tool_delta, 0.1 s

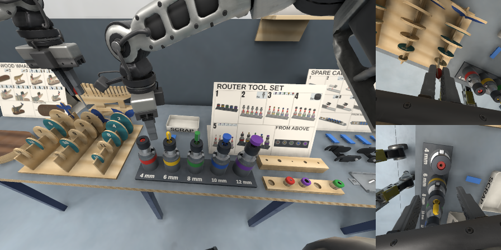R -104 246 270, 0 100 0, -28 0 96, 62. L -345 175 360, 0 100 0, 99 0 13, 10. Base. Camera 462, 0 66 75, 100 0 0

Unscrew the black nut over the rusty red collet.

R535513505500500501500 L500500500500500500490 B500500500
